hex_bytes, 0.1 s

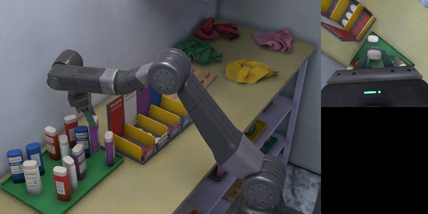R -227 1003 1342, 26 97 3, 12 0 -99, 43. Base. Camera 1212, 0 58 82, 100 0 0

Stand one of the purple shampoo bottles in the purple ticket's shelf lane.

82E7F275B8397FD721A57800800800
